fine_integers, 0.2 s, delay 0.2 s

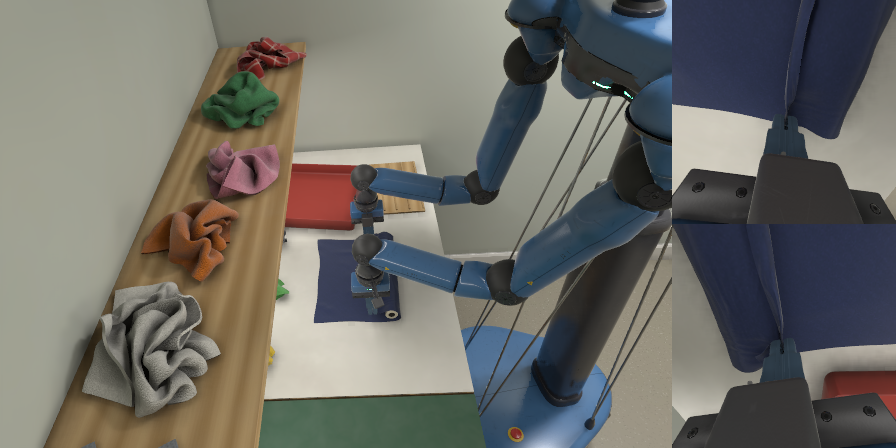R 444 -312 804, -3 0 -100, 99 -16 -3, 2. L 491 -41 803, -2 0 -100, -98 17 2, 2. Base. Camera 630 750 1855, -6 -73 -68, -98 16 -8
44353,-31190,80377,-23824,-20191,296,229,49080,-4078,80287,20099,-23917,-225,201,0,0,0

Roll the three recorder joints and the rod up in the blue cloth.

44474,-31275,78669,-23364,-19797,955,503,49080,-4063,78605,19859,-23646,-834,300,1,0,0
